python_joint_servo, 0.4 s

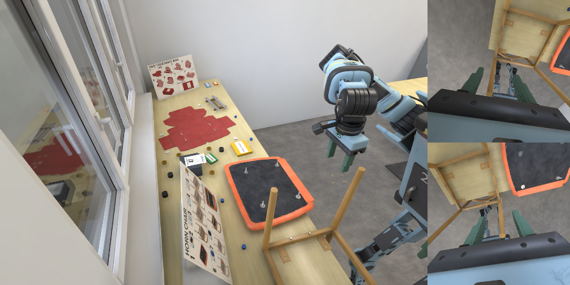R joints 149 38 -107 110 125 -90 67, 391 -164 433, -5 0 -100, -1 -100 0, 58. L joints 149 38 -108 109 125 -90 65, 396 168 429, -5 0 -100, 0 -100 0, 64. Torso joints 472. Base. Camera 858 261 945, -15 -77 -62, -97 23 -6
right.servo_j([2.604, 0.666, -1.875, 1.914, 2.189, -1.573, 1.163])
right.gripper.move(0.058)
left.servo_j([2.601, 0.670, -1.891, 1.906, 2.183, -1.563, 1.137])
left.gripper.move(0.064)
torso.move(0.472)
base.move(0.000, 0.000, 0.000)

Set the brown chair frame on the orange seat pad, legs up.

right.servo_j([2.423, 0.625, -1.978, 1.906, 2.096, -1.436, 1.137])
right.gripper.move(0.050)
left.servo_j([2.435, 0.660, -2.007, 1.919, 2.095, -1.430, 1.100])
left.gripper.move(0.050)
